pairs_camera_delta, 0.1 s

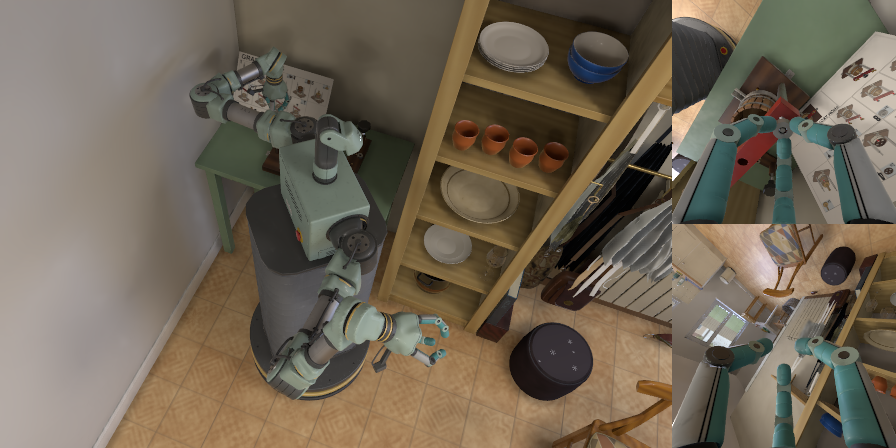R 225 262 1150, 80 31 52, -11 -77 63, 30, tips 0 -23 147, 20 11 147, -20 11 147. L -232 -437 1990, -7 53 85, -76 -58 30, 19, tips 0 16 146, 16 -9 146, -15 -8 146. Base. Camera 1713, 6 -54 -84

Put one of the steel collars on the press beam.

R: position x=+0 y=+0 z=+0 grip=+1 thumb thumb_x=+0 thumb_y=+0 thumb_z=+0 index index_x=+0 index_y=+1 index_z=+0 middle middle_x=+0 middle_y=+1 middle_z=+0 | L: position x=-1 y=+4 z=+7 grip=-15 thumb thumb_x=+0 thumb_y=-5 thumb_z=-2 index index_x=-6 index_y=+4 index_z=-3 middle middle_x=+6 middle_y=+3 middle_z=-3 | base forward=+0 left=+0 turn_left=+0.0
